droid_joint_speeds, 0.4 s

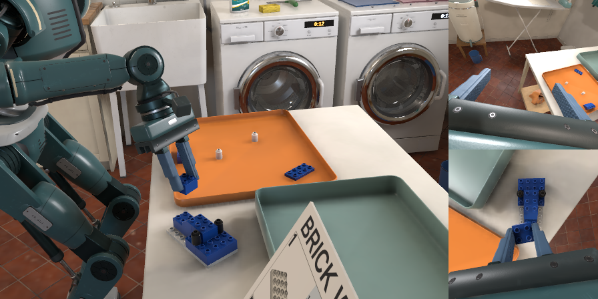R joints 46 84 -50 112 -114 79 69, 426 -468 102, 27 -22 -94, -65 -76 0, 31. L joints 5 97 25 131 -93 54 30, 442 282 379, 82 -29 -50, -35 -93 -4, 110. Torso joints 341. Base. Camera 494 -1158 510, 1 89 -46, 100 -3 -5

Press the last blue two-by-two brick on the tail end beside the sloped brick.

[-0.05, -0.07, -0.02, -0.06, -0.12, 0.11, 0.48, 1.00, 0.00, 0.00, 0.00, 0.00, 0.00, 0.00, 0.00, 0.00, 0.000, 0.000, 0.000, 0.000]
